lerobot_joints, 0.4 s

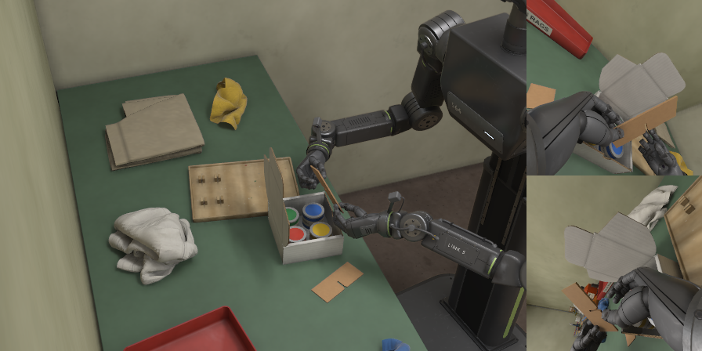R joints -14 14 14 100 106 -59 24, 425 -187 153, 12 97 23, 94 -3 -34, 18, tips 13 24 105, 20 55 105, 5 55 105, -8 34 56, -18 33 50. L joints 21 31 -64 110 -1 -22 137, 424 -81 144, 3 -99 -12, -94 -7 33, 0, tips 13 -33 104, 19 -45 105, 5 -44 105, -8 -36 47, -18 -35 42. Torso joints 802. Base. Camera 1160 945 1371, -34 -66 -67, -89 46 0
{"right_j1.pos": -14.4, "right_j2.pos": 13.6, "right_j3.pos": 13.6, "right_j4.pos": 100.3, "right_j5.pos": 105.8, "right_j6.pos": -59.3, "right_j7.pos": 23.7, "right_grip.pos": 22, "right_thumb_x.pos": 12.7, "right_thumb_y.pos": 24.1, "right_thumb_z.pos": 104.7, "right_index_x.pos": 19.5, "right_index_y.pos": 54.9, "right_index_z.pos": 105.2, "right_middle_x.pos": 5.0, "right_middle_y.pos": 54.6, "right_middle_z.pos": 105.2, "right_ring_x.pos": -8.3, "right_ring_y.pos": 33.6, "right_ring_z.pos": 55.9, "right_little_x.pos": -18.0, "right_little_y.pos": 32.7, "right_little_z.pos": 50.4, "left_j1.pos": 20.8, "left_j2.pos": 30.6, "left_j3.pos": -63.8, "left_j4.pos": 109.6, "left_j5.pos": -1.4, "left_j6.pos": -21.6, "left_j7.pos": 136.9, "left_grip.pos": 0, "left_thumb_x.pos": 12.6, "left_thumb_y.pos": -33.2, "left_thumb_z.pos": 104.3, "left_index_x.pos": 19.3, "left_index_y.pos": -44.5, "left_index_z.pos": 105.2, "left_middle_x.pos": 4.6, "left_middle_y.pos": -44.4, "left_middle_z.pos": 104.9, "left_ring_x.pos": -8.2, "left_ring_y.pos": -36.1, "left_ring_z.pos": 47.0, "left_little_x.pos": -18.5, "left_little_y.pos": -35.4, "left_little_z.pos": 42.4, "t1.pos": 801.6, "forward.pos": 0.0, "left.pos": 0.0, "turn_left.pos": 0.0}

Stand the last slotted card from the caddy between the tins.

{"right_j1.pos": -14.5, "right_j2.pos": 13.5, "right_j3.pos": 13.7, "right_j4.pos": 100.2, "right_j5.pos": 106.0, "right_j6.pos": -59.4, "right_j7.pos": 23.5, "right_grip.pos": 22, "right_thumb_x.pos": 12.8, "right_thumb_y.pos": 24.2, "right_thumb_z.pos": 105.1, "right_index_x.pos": 19.5, "right_index_y.pos": 55.1, "right_index_z.pos": 105.3, "right_middle_x.pos": 4.9, "right_middle_y.pos": 54.7, "right_middle_z.pos": 105.3, "right_ring_x.pos": -8.3, "right_ring_y.pos": 33.6, "right_ring_z.pos": 55.9, "right_little_x.pos": -17.7, "right_little_y.pos": 32.5, "right_little_z.pos": 50.7, "left_j1.pos": 19.3, "left_j2.pos": 28.9, "left_j3.pos": -62.9, "left_j4.pos": 107.8, "left_j5.pos": -2.2, "left_j6.pos": -18.7, "left_j7.pos": 137.2, "left_grip.pos": 0, "left_thumb_x.pos": 12.7, "left_thumb_y.pos": -44.2, "left_thumb_z.pos": 100.3, "left_index_x.pos": 17.8, "left_index_y.pos": -37.6, "left_index_z.pos": 102.0, "left_middle_x.pos": 4.4, "left_middle_y.pos": -38.8, "left_middle_z.pos": 102.0, "left_ring_x.pos": -8.3, "left_ring_y.pos": -35.8, "left_ring_z.pos": 46.9, "left_little_x.pos": -18.2, "left_little_y.pos": -35.4, "left_little_z.pos": 42.3, "t1.pos": 801.6, "forward.pos": 0.0, "left.pos": 0.0, "turn_left.pos": 0.0}
